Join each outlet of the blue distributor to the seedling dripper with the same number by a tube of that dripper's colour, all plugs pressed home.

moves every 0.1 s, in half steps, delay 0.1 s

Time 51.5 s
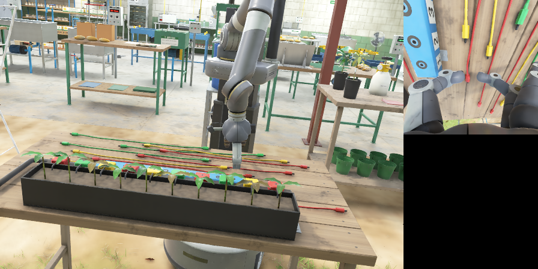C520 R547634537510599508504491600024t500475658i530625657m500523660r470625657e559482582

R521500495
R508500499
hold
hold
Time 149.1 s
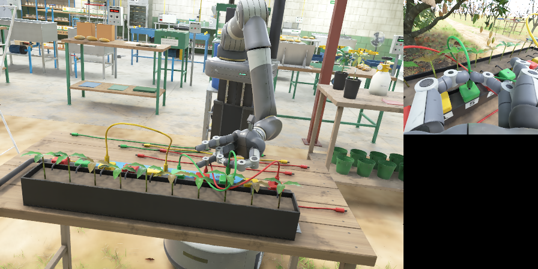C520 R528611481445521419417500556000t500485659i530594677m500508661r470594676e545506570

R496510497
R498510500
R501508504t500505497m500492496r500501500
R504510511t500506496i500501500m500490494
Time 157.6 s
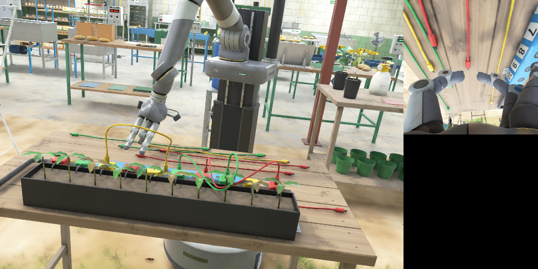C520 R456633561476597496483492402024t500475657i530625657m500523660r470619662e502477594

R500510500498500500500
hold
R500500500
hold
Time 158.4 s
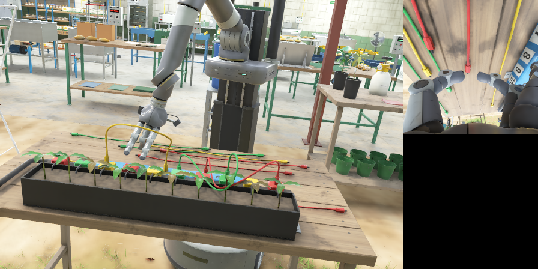C520 R456636561476597495483491402024t500475657i530625657m500523660r470619662e501480592

R502540500
R500532498
R501532496
R501532494i500498502
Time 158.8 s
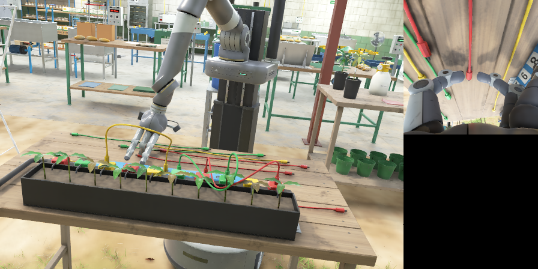C520 R456643562476597492483488402024t500475657i530629652m500523660r470619662e501484589

R501526492i500494507
R502520490i500492508
Ri500492508
hold
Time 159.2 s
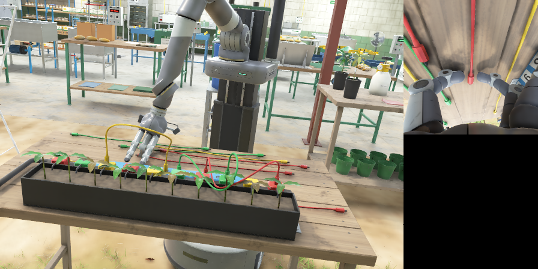C520 R456645562477597488483484403024t500475657i530630651m500523660r470619662e500486589

R501514492i500493507
Ri500493507
R501512492i500492508
R501506492
R501502492i500491508
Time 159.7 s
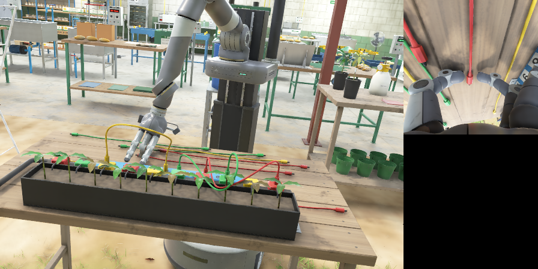C520 R456645562477596488483483403024t500475657i530629653m500523660r470619662e500485589

R501504494513500494500i500491508
R501508494508498487500
R499508496503498484500i500488509
R501506496501498484500i500488509
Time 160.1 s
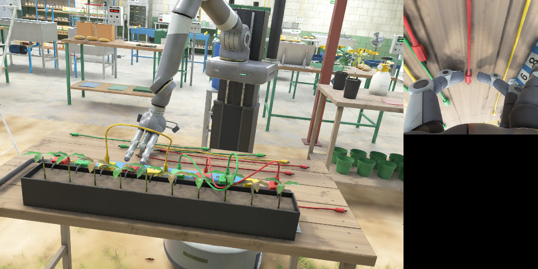C520 R456644561483598486483483403024t500475657i530626655m500523660r470619662e489484597

R500508498
R500514500
R502514500i500492507
R502514500i500493507
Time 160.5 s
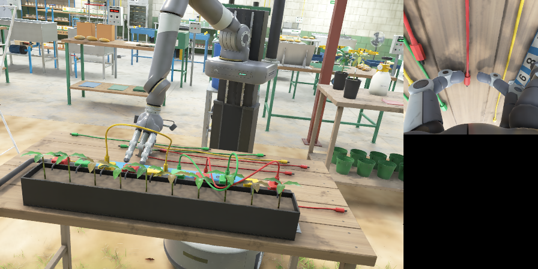C520 R456645561488598483483481403024t500475657i530625656m500523660r470619662e483485602

R500512500508500499500i500492507
Ri500489509
Rt500500501i500489509
Ri500488510
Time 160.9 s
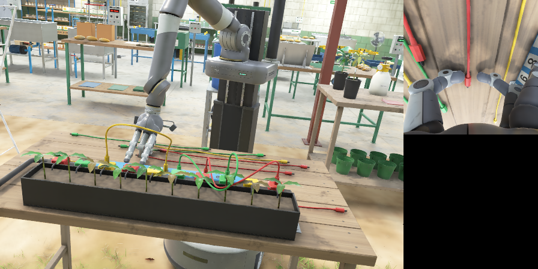C520 R456646561489598482483480403024t500475657i530625656m500523660r470619662e483485602

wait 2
Rt500505501i500496503m500495500
Rt500505500i500499501
Ri500499501m500495500
Rt500503500i500498502m500495500
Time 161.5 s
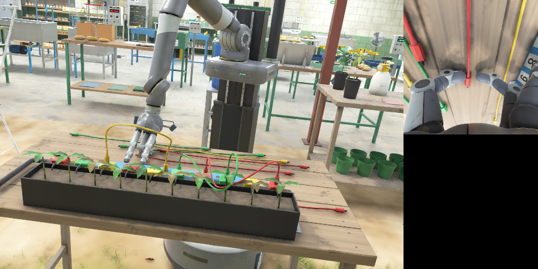C520 R456646561489598483483482403017t500479658i530627655m500519660r470619662e483485602

Rt500503500m500495500
Rt500503500m500495500
Rt500503500m500495500
Rt500504501m500495500
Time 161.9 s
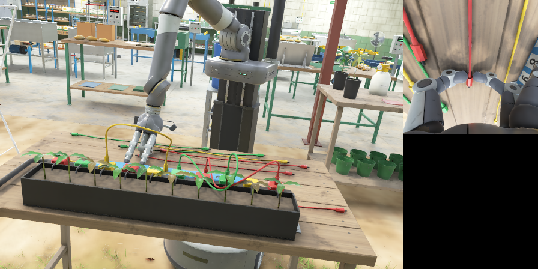C520 R456646561489598483483482403008t500482657i530628654m500513660r470619662e483486602

Rt500499500m500499499
Rt500501499i500495505m500495497r500505496
Rt500504497i500493506m500491494r500501499
Rt500507496i500493507m500488493r500496503
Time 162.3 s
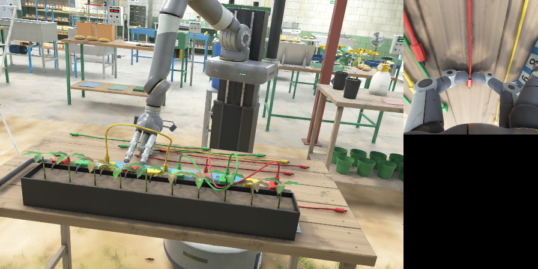C520 R456646561489598483483481403004t500483657i530628654m500510659r470620661e483486602

R501500496i500492507m500491495r500492506
R503490496t500507497m500490495r500494505
R502486498r500497502
Rt500507497i500493506m500489495r500499501
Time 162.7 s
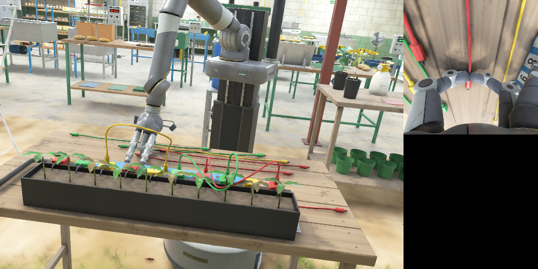C520 R456644561489598484483482403000t500485657i530623658m500508658r470610669e483484602

R500498500t500508497i500492506m500489494
Rm500488494r500497502
hold
Rt500508496i500492506r500499501
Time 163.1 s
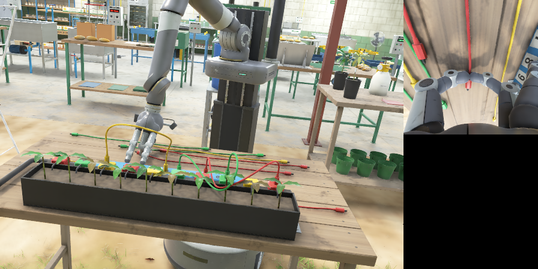C520 R457643560489598485483483403000t500485658i530621660m500507659r470608670e484484602

Rt500509495m500487492r500499500
Rr500500499
hold
hold
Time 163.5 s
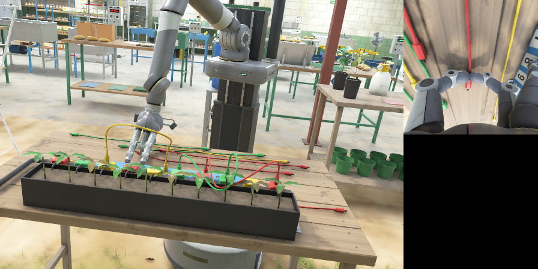C520 R457643560489598485483483403000t500486658i530621660m500507660r470603674e484484602

hold
R499502504
R499496504
R500474502
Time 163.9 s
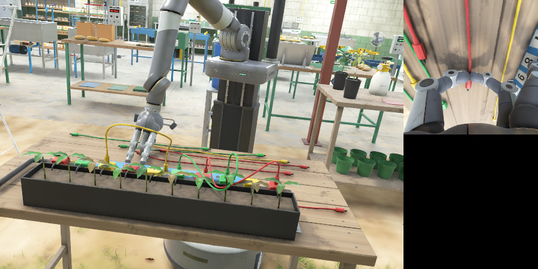C520 R457643561489598485483483403000t500486658i530618662m500507660r470602674e484483603

R500450500504502501500t500508496i500492506m500489494
R498440498500514500500t500505497i500492505m500492496
R497444495498528500500t500504498i500492505m500494497
R497458495498536502500t500505497i500492505m500492496
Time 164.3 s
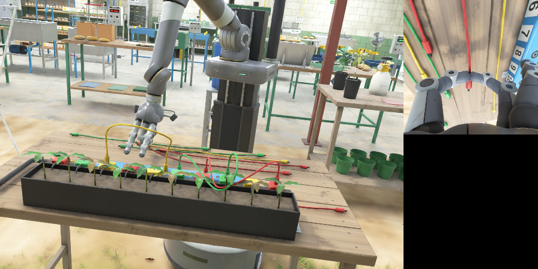C520 R456632560487598486472483405000t500486658i530608669m500507660r470601674e488475607

R497472495496536501500t500506497i500492505m500491495
R495478495496536501500t500507496i500492505m500490494
R493482495498538502500t500508496i500492504m500488493
R495484493498538502500t500508495m500487492
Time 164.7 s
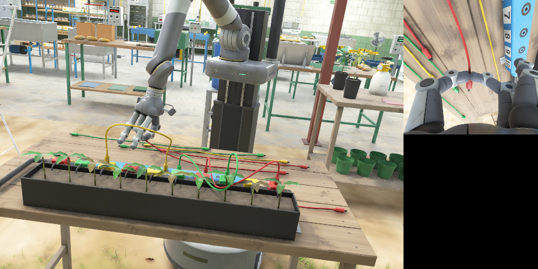C520 R455626559482598488447480417000t500486658i530599675m500507660r470601674e495471604

R497484493495536503500t500509495m500486492
R495482493495536503500i500498501
R495484493496536501500
R493486493496536501500
